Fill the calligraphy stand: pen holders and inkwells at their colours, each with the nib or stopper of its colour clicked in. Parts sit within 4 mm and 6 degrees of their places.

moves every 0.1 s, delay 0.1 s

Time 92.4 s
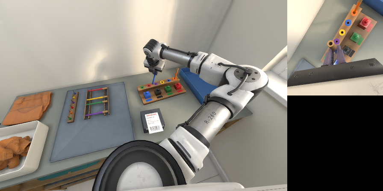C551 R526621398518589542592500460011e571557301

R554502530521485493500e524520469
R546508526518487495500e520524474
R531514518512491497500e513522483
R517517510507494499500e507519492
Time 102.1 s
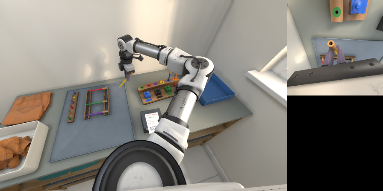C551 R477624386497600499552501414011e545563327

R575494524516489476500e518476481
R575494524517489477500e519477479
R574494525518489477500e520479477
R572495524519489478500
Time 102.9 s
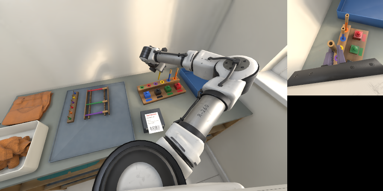C551 R534623405545574550574500433011e563553309

R510514504
R503510502
hold
R500503500
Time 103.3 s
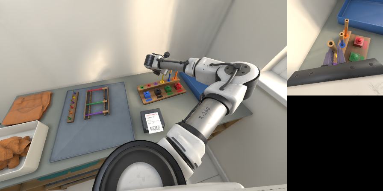C551 R537627406546571553576500435011e565556309

hold
hold
hold
R500502499
R500504499500500499500
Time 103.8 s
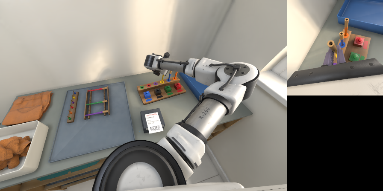C551 R537627406546571553576500435011e565556309

R500507499
R500509500
R500512500e498505504
R500515500e498505504
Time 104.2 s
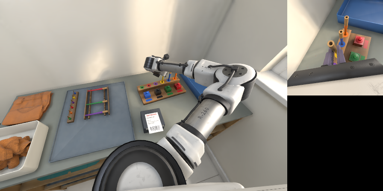C551 R537630406546571553576499435011e565558310

R500518500
R500519500
R500517500
R500514500
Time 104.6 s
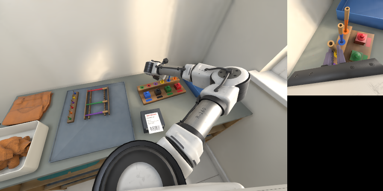C551 R537637406547571553576499435011e564561311

R500508501
R500505500
R500502500
hold
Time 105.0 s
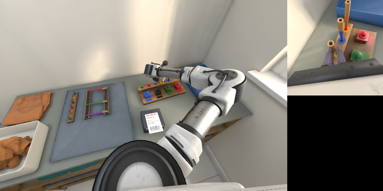C551 R537640406547571553576499435011e564564312

hold
R500501500500500500519
hold
hold
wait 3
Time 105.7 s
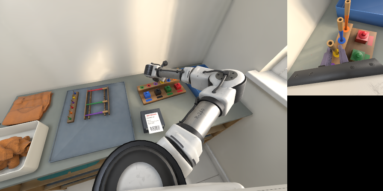C551 R537641406547571553576499435028e564564312

R498496497
R494490493e500491498
R485482487498501502500e498484498
R475476481494503505500
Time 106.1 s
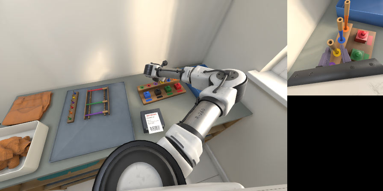C551 R536639405546571553576499435030e564563311

R462479474489506510500
R450492467484509515500e491498509
R441503463482510519500e488506514
R437508461481511521500e488512515
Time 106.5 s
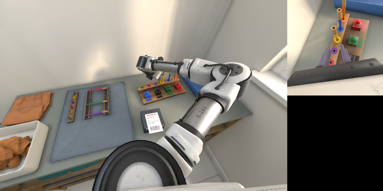C551 R522632395540582540571500430030e562558313

R436508460482511521500e491517513
R435508460482511522500e492521512
R435507460483510523500e491525512
R435506461484510523500e494528509
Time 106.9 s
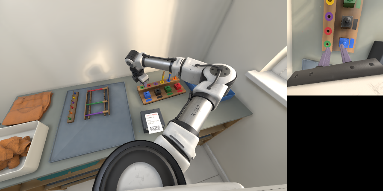C551 R494635377515598511559500419030e557567319

R434505461485510524500e494531508
R434504462486511524500e495534506
R433504462487511525500e498538502
R433504462488511526500e496541501
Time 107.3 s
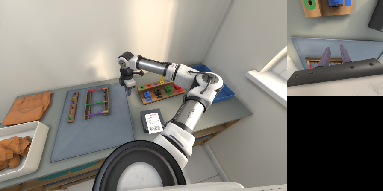C551 R471637364488599493548500412030e556576321

R433503463489511526500e497544498
R434503464490511526500e495548496
R437506466491510525500e494550493
R444513470492509523500e494550490
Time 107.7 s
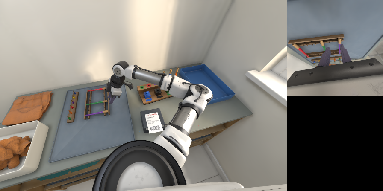C551 R445637349454587484534501406030e554592321

R458518477495507518500e494544489
R474521486497504512500e496532490
R488517494499502506500e497519493
R496512499
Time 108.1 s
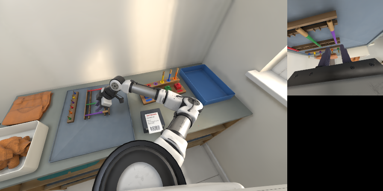C551 R428643340433572483525500403030e551608317

R499507500
hold
R500502500
hold
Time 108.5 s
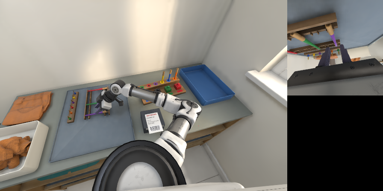C551 R427647339431571483525500403030e551611316

hold
hold
R500508500
R500516500
R500522500499501500500
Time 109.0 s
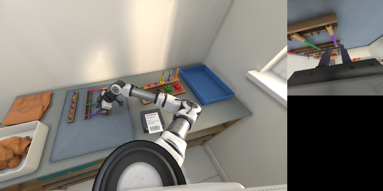C551 R427649339431571483524500403030e551613316

R501522500
R501517499
R500511500
hold
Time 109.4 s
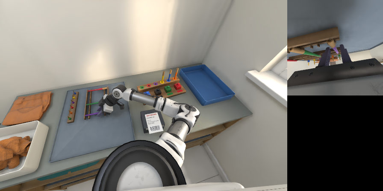C551 R427657339431571483524500403030e550616314

hold
hold
R500500500500500500470
hold
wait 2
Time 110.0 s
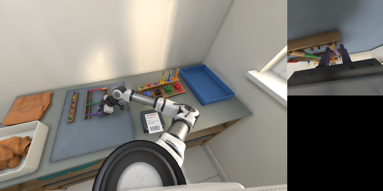C551 R427657339431571483524500403030e550617314

hold
hold
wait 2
R501491500e502491504
R501479500500499499500e503487506
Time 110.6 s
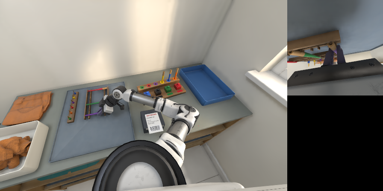C551 R427657339431571483524500403011e550617314

R506464503501498497500e503477510
R512454507502498495500e503467513
R525451515503496489500
R537455522505493483500
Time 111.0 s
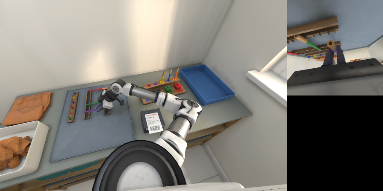C551 R431642341435574483526500403011e552603319

R549465529507491479500
R556473533508490476500e502444509
R560481536509490474500
R562485538511489473500e499447503
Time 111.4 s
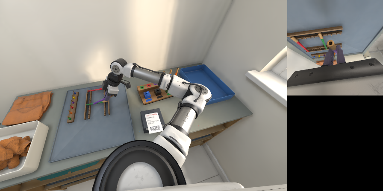C551 R450629353462591485537500407011e553581323

R563489539513489473500
R564490540514489474500
R564491541515489474500e502465494
R565493541516488474500e503467492
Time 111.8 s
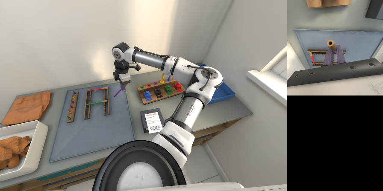C551 R472624366493600497550501413011e553568322

R565493542517488475500e504469490
R564494542518489476500e507476488
R563494543519489477500e510481486
R562496542520489478500e510485486
